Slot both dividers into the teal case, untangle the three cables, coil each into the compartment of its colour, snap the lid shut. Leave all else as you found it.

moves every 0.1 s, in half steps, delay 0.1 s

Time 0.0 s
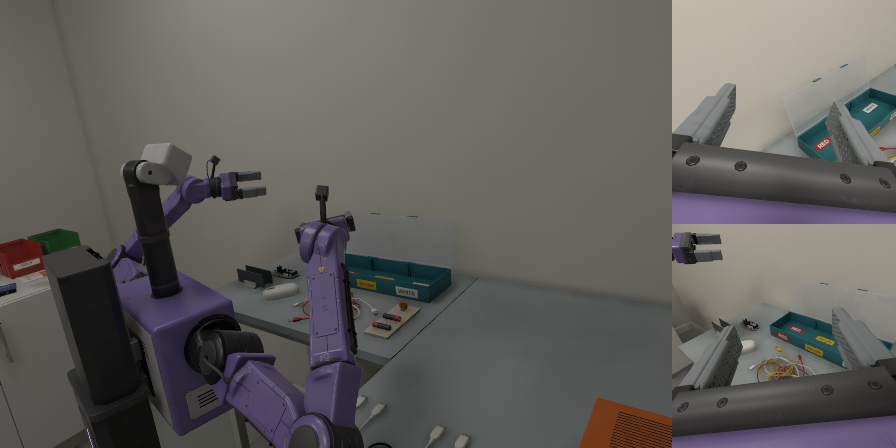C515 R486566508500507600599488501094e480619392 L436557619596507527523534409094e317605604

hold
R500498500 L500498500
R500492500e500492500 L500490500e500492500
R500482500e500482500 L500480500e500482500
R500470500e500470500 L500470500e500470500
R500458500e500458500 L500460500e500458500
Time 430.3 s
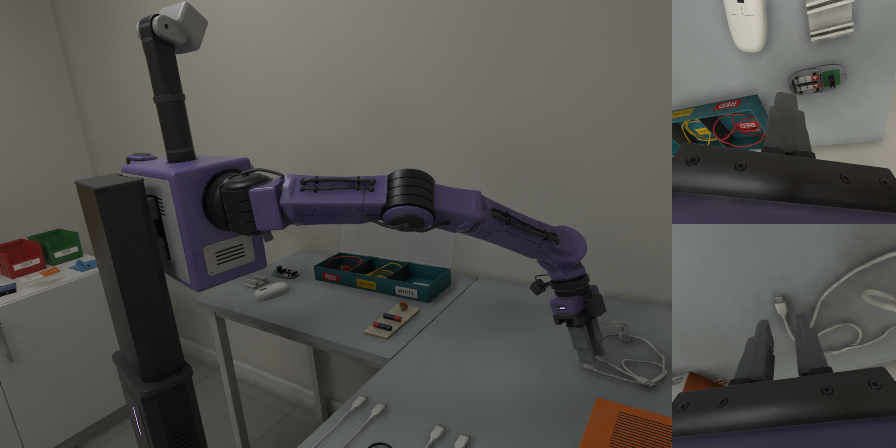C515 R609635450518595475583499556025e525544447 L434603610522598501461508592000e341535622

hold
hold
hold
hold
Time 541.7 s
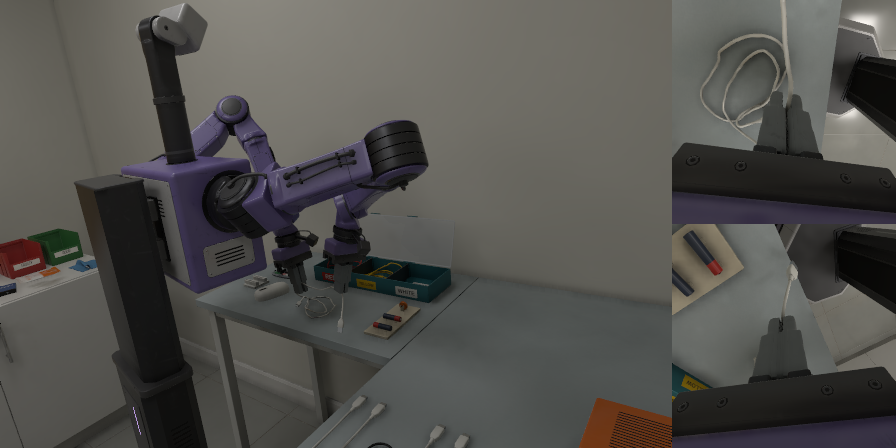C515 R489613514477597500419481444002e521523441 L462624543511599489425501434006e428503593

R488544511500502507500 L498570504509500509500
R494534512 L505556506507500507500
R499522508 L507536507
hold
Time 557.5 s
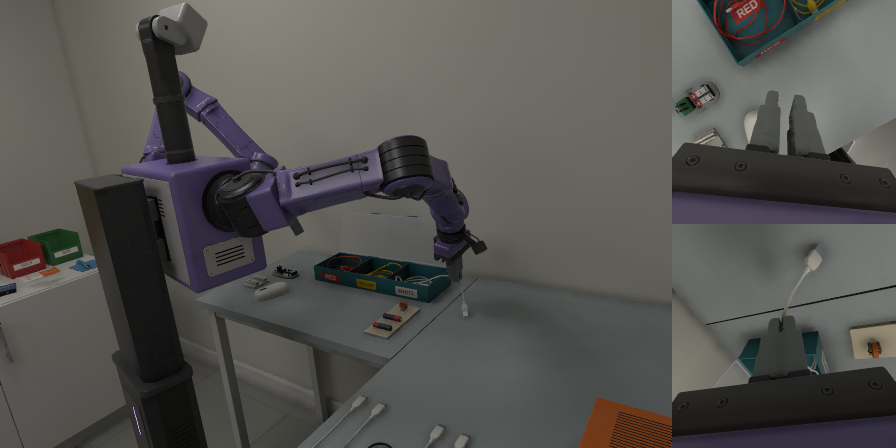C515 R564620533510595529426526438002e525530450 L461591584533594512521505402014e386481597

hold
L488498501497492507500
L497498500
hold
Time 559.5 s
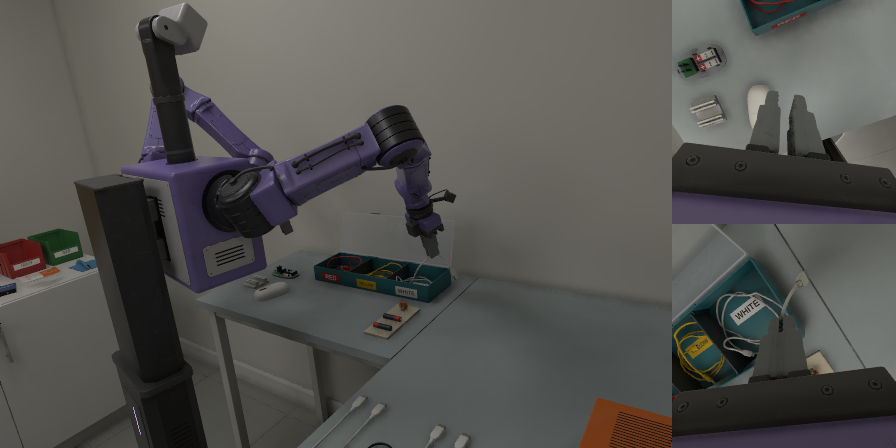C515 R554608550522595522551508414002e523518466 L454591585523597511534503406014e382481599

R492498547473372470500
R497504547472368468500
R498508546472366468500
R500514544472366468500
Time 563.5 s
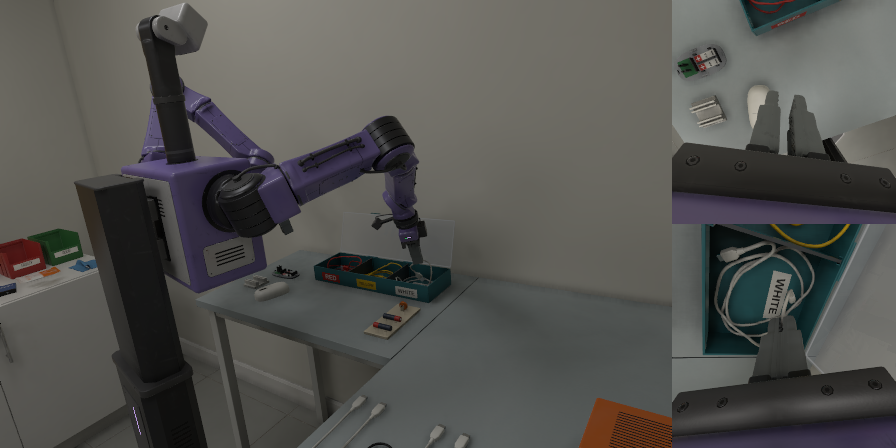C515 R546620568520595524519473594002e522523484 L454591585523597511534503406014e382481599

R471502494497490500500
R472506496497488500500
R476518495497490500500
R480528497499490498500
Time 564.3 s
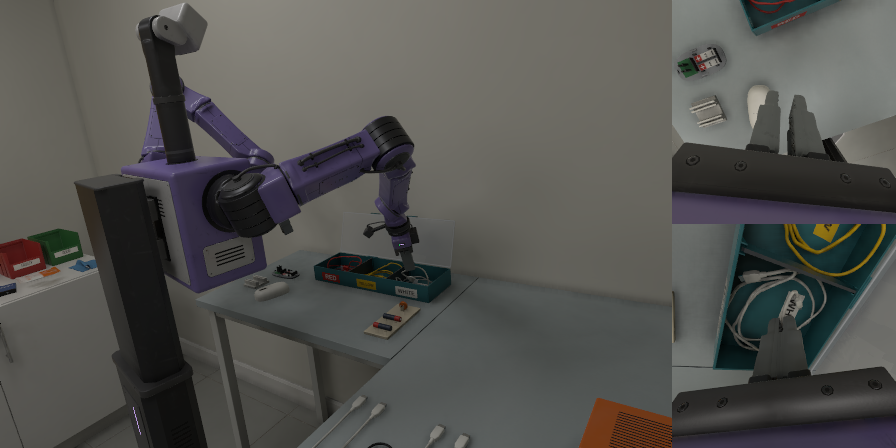C515 R540624567519595524510474596002e522524485 L454591585523597511534503406014e382481599

R529518513503508500500
R531518512501510502500
R533516511501510502500
R533516511501510502500
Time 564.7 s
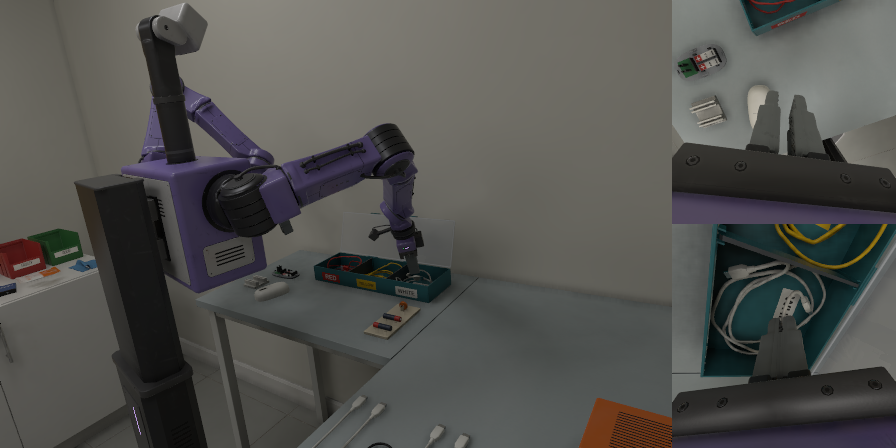C515 R544627569519595524514474595002e522528487 L454591585523597511534503406014e382481599

R533514511503510500500
R530516510504510502500
R530516510506510501500
R529518509506510501500
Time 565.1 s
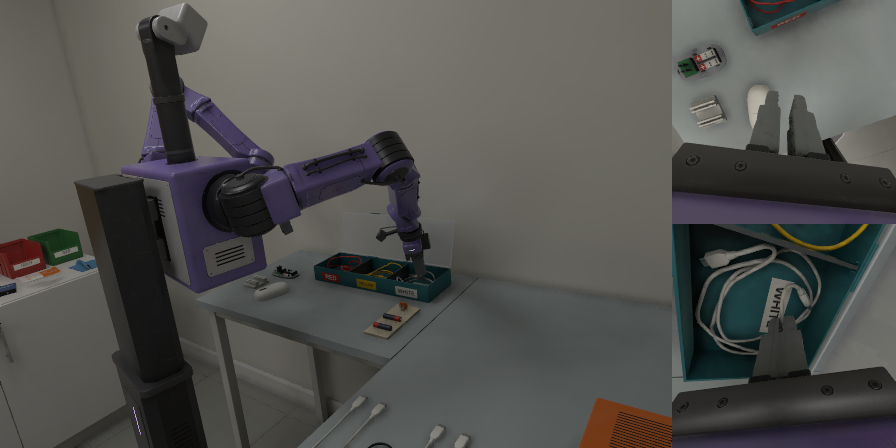C515 R549630571520595523519473594002e522532489 L454591585523597511534503406014e382481599

R523516508504510499500
R517512507503508500500
R511508505
hold
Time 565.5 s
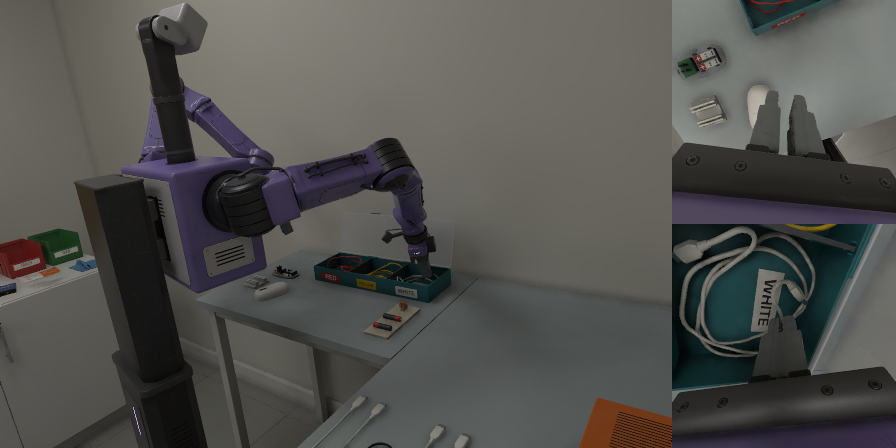C515 R553632572520595524524471593002e522535490 L454591585523597511534503406014e382481599

hold
hold
hold
hold
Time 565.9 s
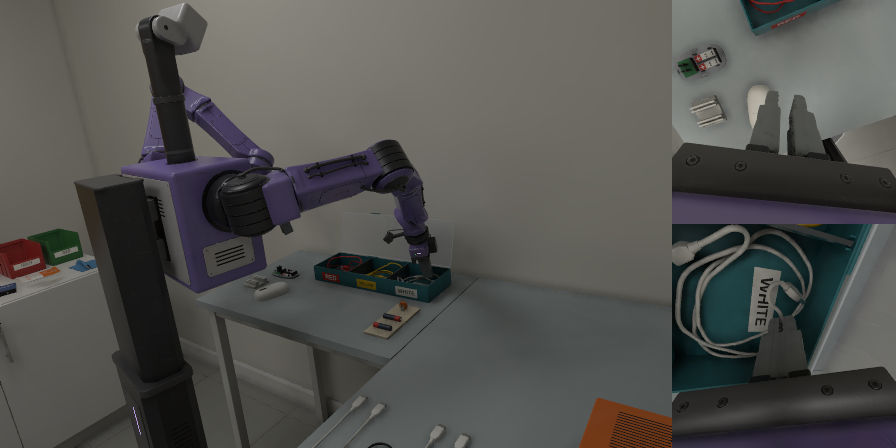C515 R554633572521595525525471592002e522536491 L454591585523597511534503406014e382481599

hold
R500502500
hold
hold
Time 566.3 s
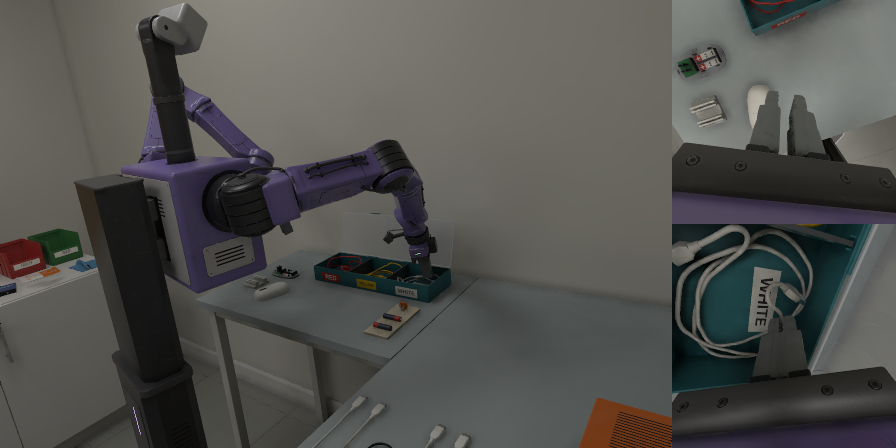C515 R554633572521595525525471592002e522536491 L454591585523597511534503406014e382481599

hold
hold
R503506500503504498500
R503512500506506495500
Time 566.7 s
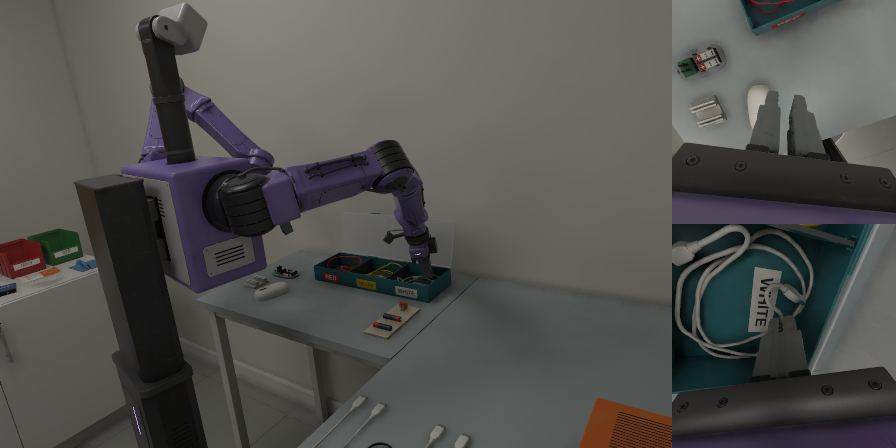C515 R554633572521595525525471592002e522536491 L454591585523597511534503406014e382481599

R503518498508506494500
R503518498508506494513
R503514498
hold
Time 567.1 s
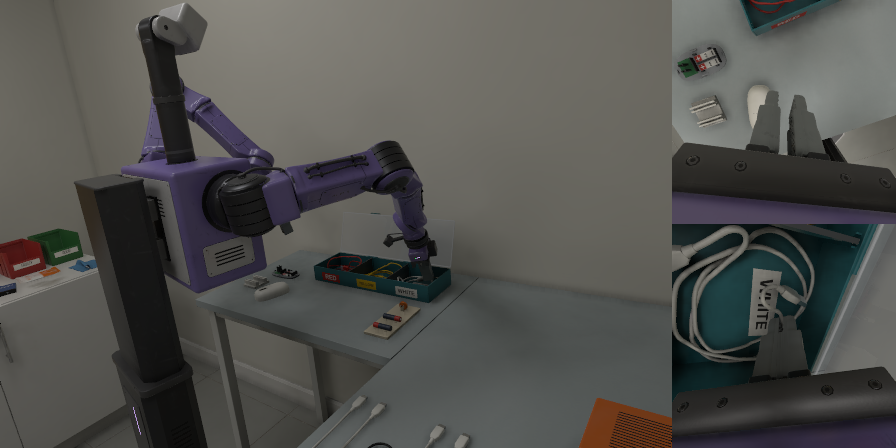C515 R554635572524593527527467590010e522536490 L454591585523597511534503406014e382481599

hold
hold
hold
hold
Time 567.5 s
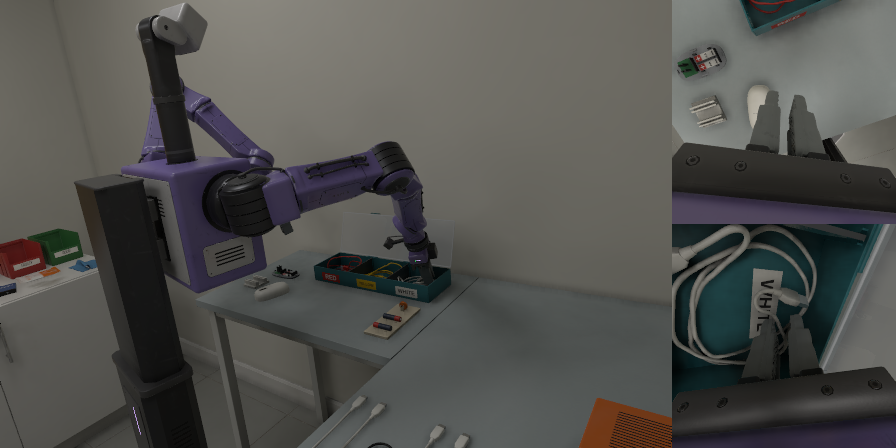C515 R554636572525593528528466590015e522537490 L454591585523597511534503406014e382481599

hold
hold
hold
hold
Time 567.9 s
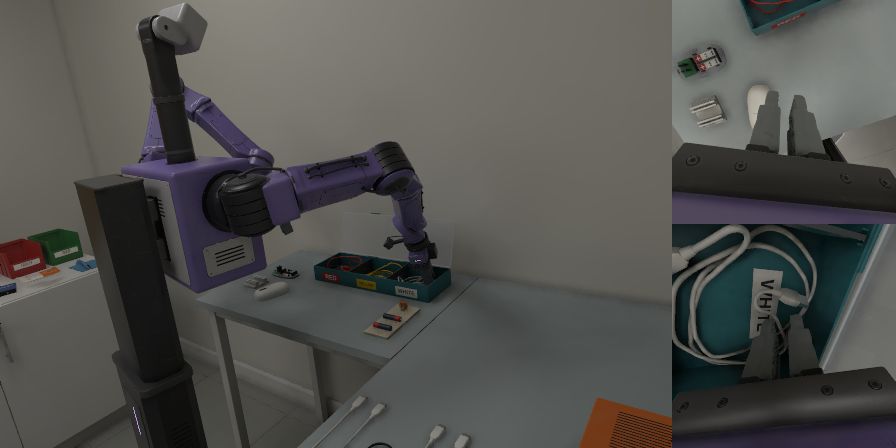C515 R554636572525593528528466590015e522537490 L454591585523597511534503406014e382481599

R497492500
R496480498
R496462495
R495444494
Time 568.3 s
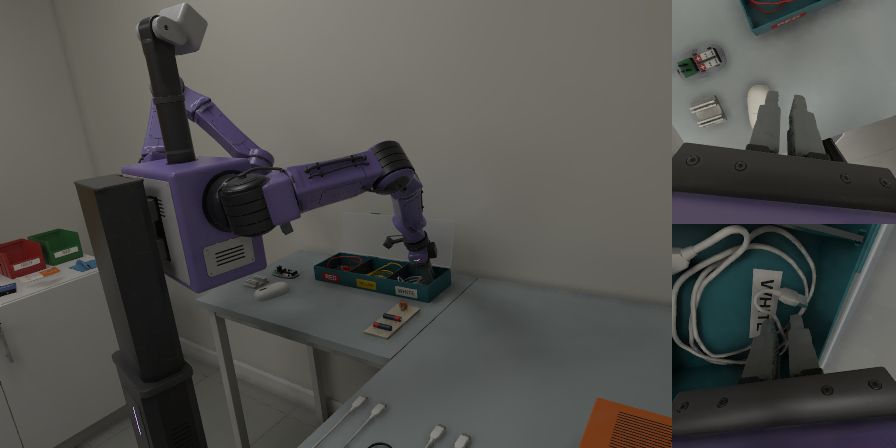C515 R554635572525593528528465590015e522536490 L454591585523597511534503406014e382481599

R493422490
R489406488
R487394485501500502500
R485394483
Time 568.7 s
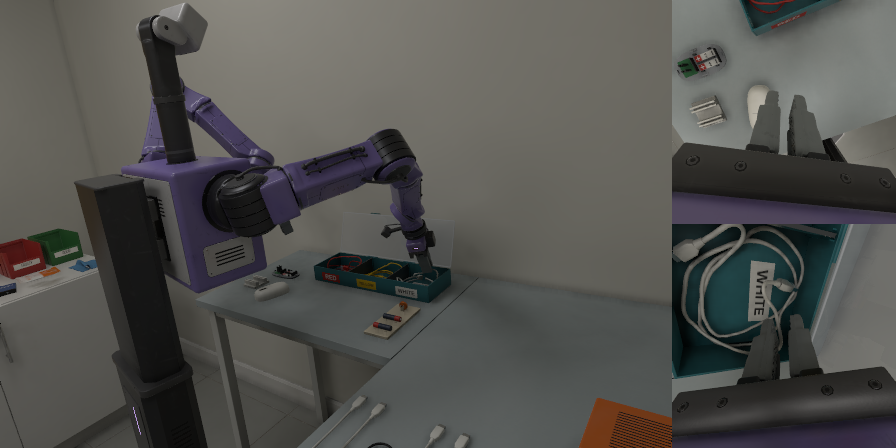C515 R553625570525593528528465590015e522529486 L454591585523597511534503406014e382481599

R489422485
R493454490500500500500 L500500500
hold
hold
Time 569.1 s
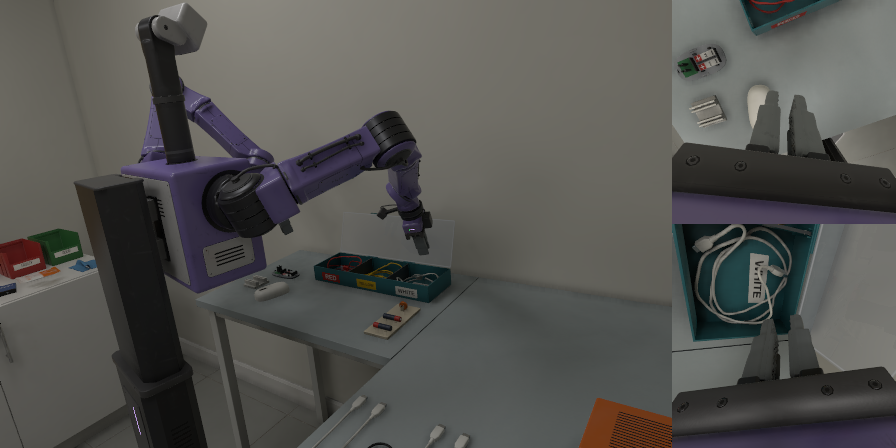C515 R551612568525593529528465589015e522521480 L454591585523597511534503406014e382481599

hold
hold
R490488480501506504500 L512502523501508494518
R480476455502514506500 L527506547501516487500
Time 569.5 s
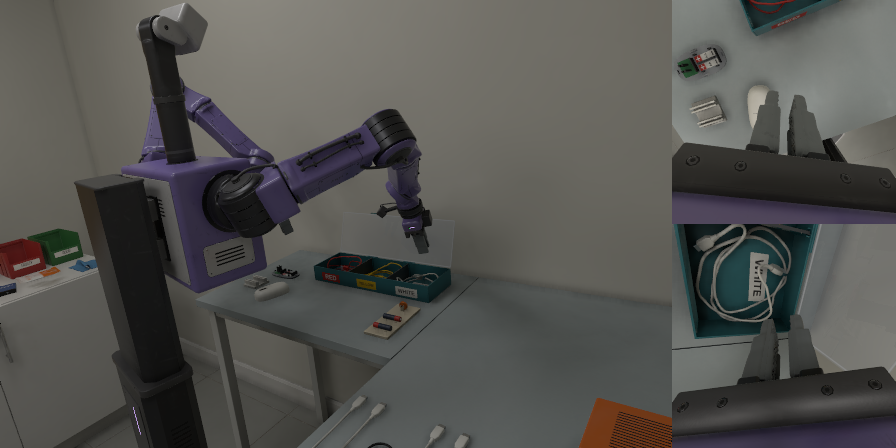C515 R551611568525593529528465589015e522520480 L454591585523597511534503406014e382481599

R468460425503524510500 L545508579500524480500
R459448403505530514500e491448403 L556510598501530474500
R457444386506536515500e485450385 L564510612503534470500
R455446377506540515500e480460374 L567512617505536469500
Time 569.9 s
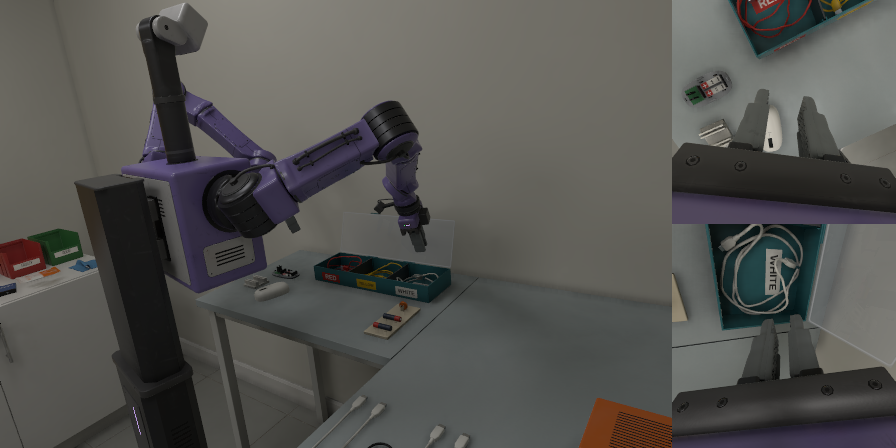C515 R548606559524593528538465586015e522515471 L460592594532594508524500403032e380485605

R458456367504544512500e477474366 L570512620506536468500
R461464365504546509500e470488364 L569512623508536467500
R465470363504548509500 L569512623510534466500
R466472364505548506500 L568510624511534465500
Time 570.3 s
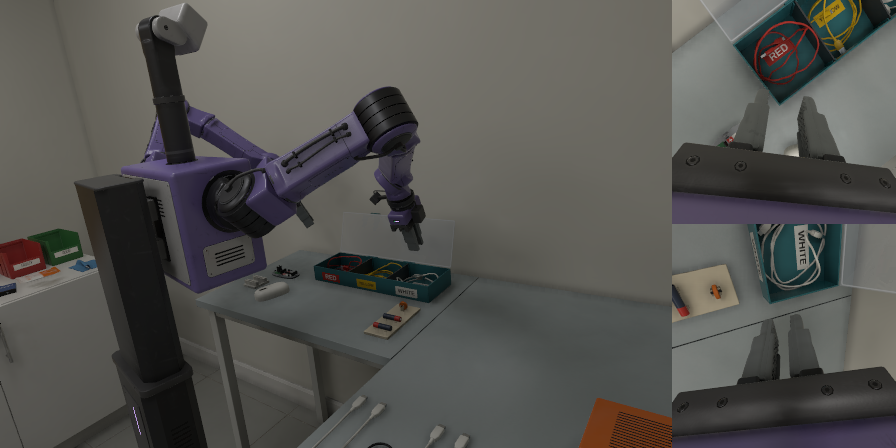C515 R541598539524594526558465574015e518510450 L471594612548588502505500400032e376497616

R466476379503544508500 L568510624513532463500
R472482400502536506500e463546388 L565510623513530463500
R480490435501524504500e477542428 L558508614513526466500
L549506598509522471500
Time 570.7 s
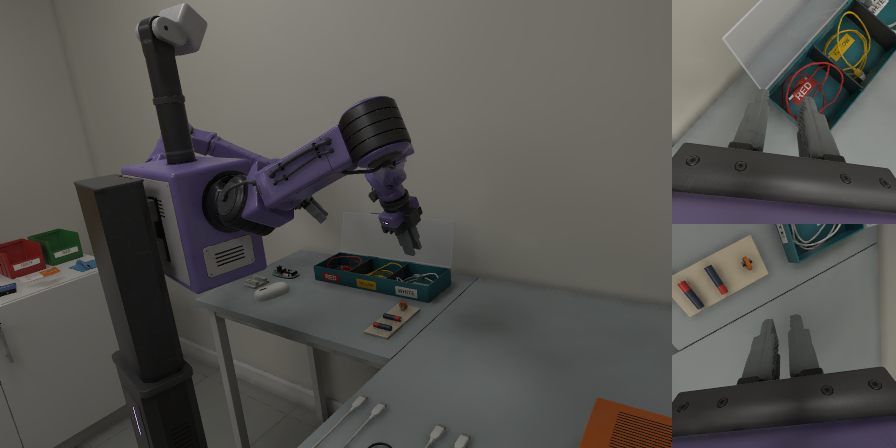C515 R536594520526594523574465557015e512514429 L482595630563577496487506401032e372515626

L532504568508514480500
hold
hold
hold
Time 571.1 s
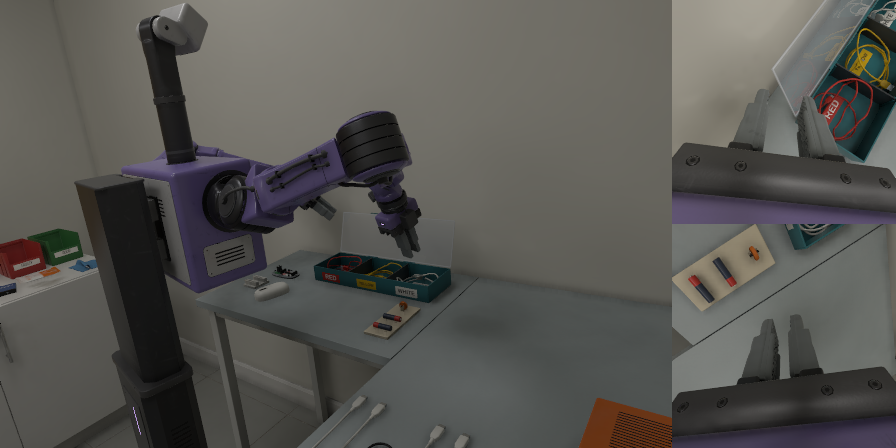C515 R535594516526594522578466553015e510517424 L488597642571570493478512403032e372528630

hold
hold
L518516497
L534532493
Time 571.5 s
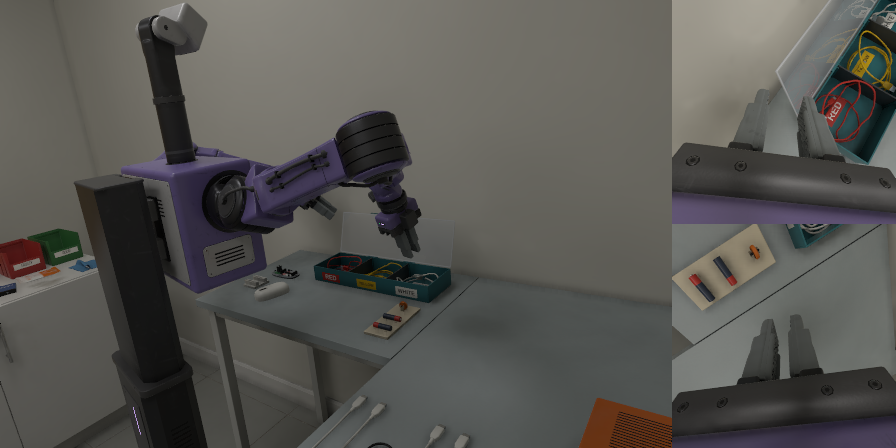C515 R535594516526594521578466553015e510517424 L488596643572569493478513403032e372528630

L551548488
L554552486500502500500
L535542480506510498500
L510524470515520497500
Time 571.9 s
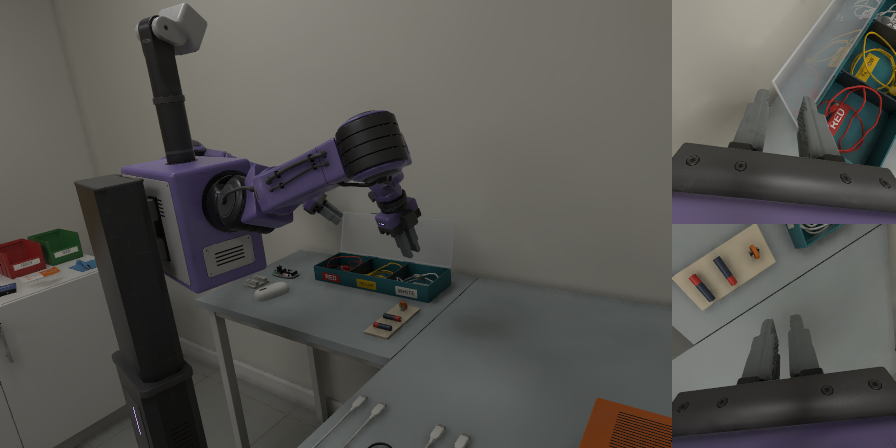C515 R535594516526594521578466553015e510517424 L494602641572569493478513403032e379530631

L485508462522532496500
L472500454526540496500
R499498498 L464500450528542494500
L460506445528544494500
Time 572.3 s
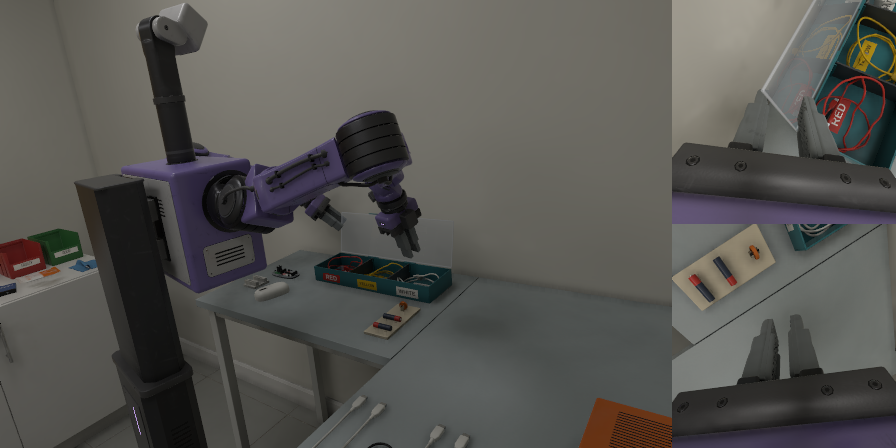C515 R535593516526594521578466553015e510517424 L494605636572568489466522409032e379533631

L458512446529546492500
L458516446529546492500
L460522448529546492500
L461528449527544490500
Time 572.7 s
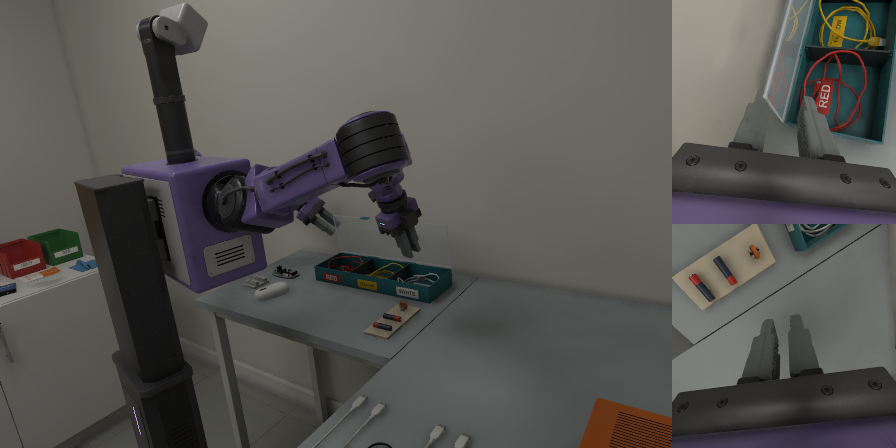C515 R535593516526594521578466553015e510517424 L488606628572568483447537424032e372535631

L466532453527544490500
L468538459529544489500
L471538464529544489500
L474540467529544486500
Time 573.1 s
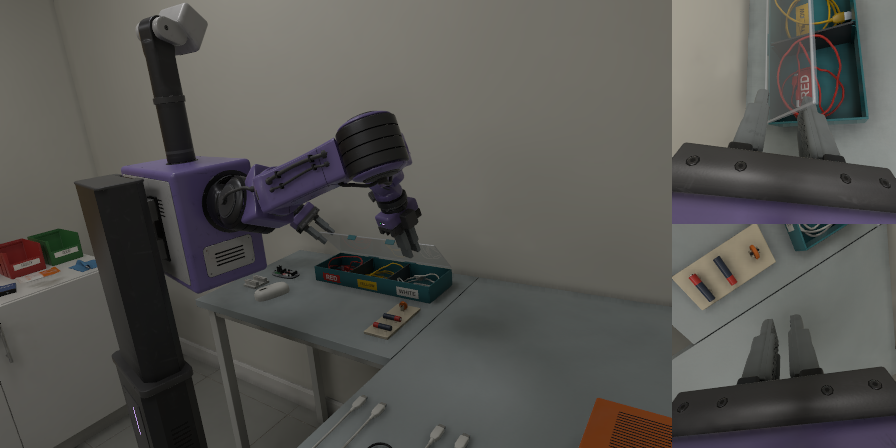C515 R535593516526594521578466553015e510517424 L482611621570567476433550445032e367539631

L479540471529544486500
L479540478529542486500
L476532490525534487500
L471524504519524491500
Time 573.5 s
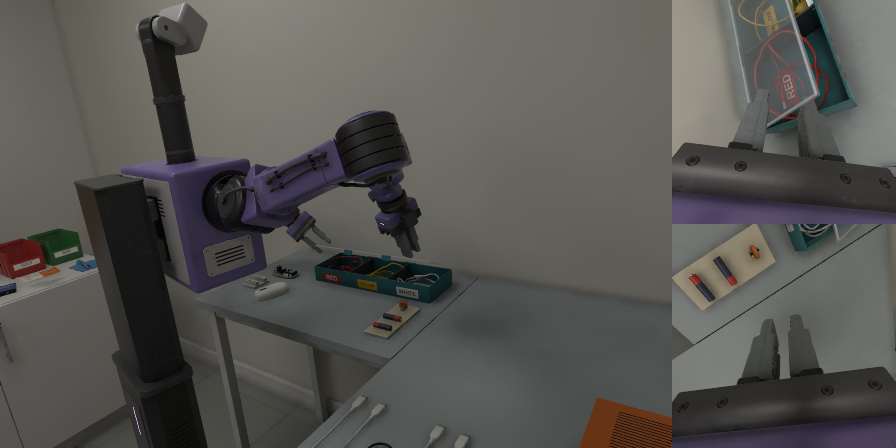C515 R535593516526594521578466553015e510517424 L478617616569566470427562471032e365544631

L465514516511514495500
L462506525
L471502521
hold
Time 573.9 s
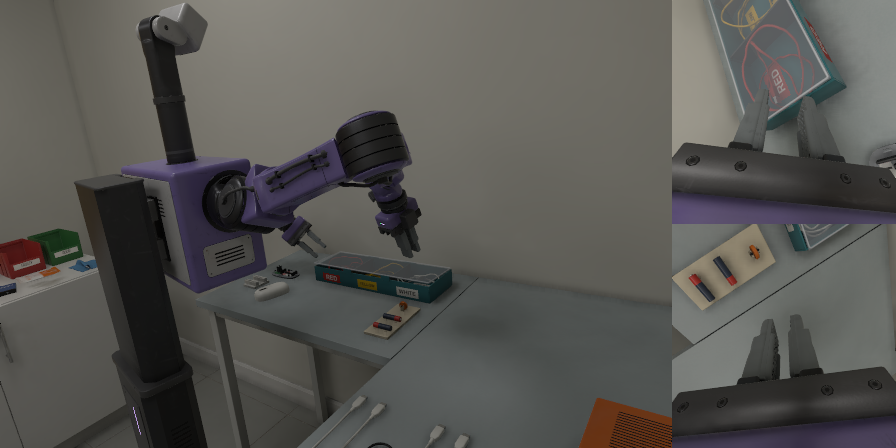C515 R535593516526594521578466553015e510517424 L474620618568566469428567484032e361547630

hold
hold
hold
hold
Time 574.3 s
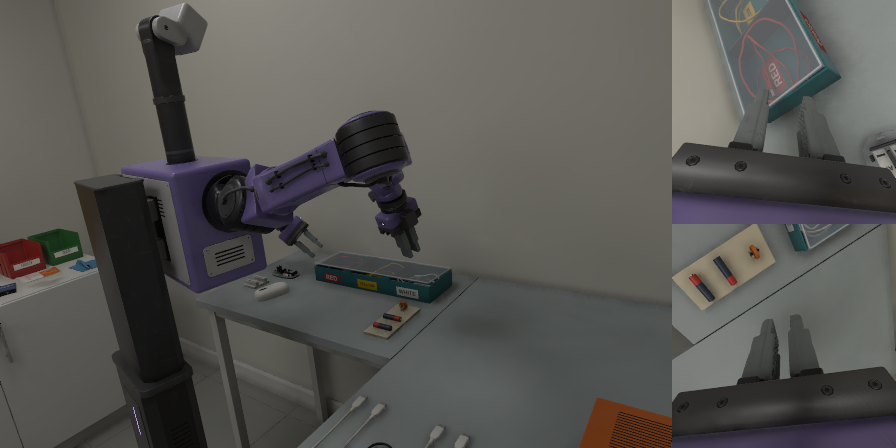C515 R535593516526594521578466553015e510517424 L472620619568566468428567484032e359547630

L498474501
L500448500500500500468
L507430493500496503500
L517428483499492506500
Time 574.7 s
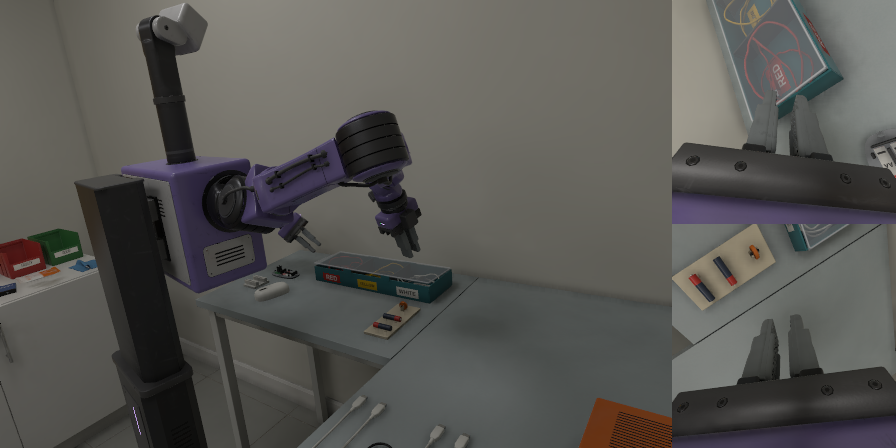C515 R535593516526594521578466553015e510517424 L471616620568566469428567484003e358546629

L530446470497482512500
L543468461494472519500e547452510
L554490451492464523500
L560502444493458525500
